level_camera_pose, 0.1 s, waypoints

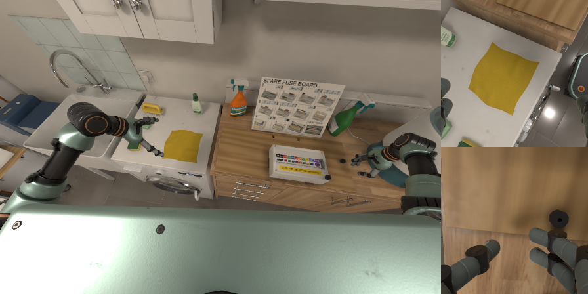R 684 687 265, -1 100 1, 0 -1 100, 30, tips 0 -24 145, 12 23 147, -12 23 146. L -260 502 329, 33 88 34, 29 25 -92, 126, tips 0 75 145, 12 -74 147, -12 -74 147. Base. Camera 760, 0 87 49, 100 0 0
R671672316499600501500499600030t500500500i500500500m500500500 L435625332533588534529525408126t500500500i500500500m500500500 B500500500

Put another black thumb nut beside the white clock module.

R671672318499600500500500600029t500499500i500500499 L435626334534588534529524407126 B534500523
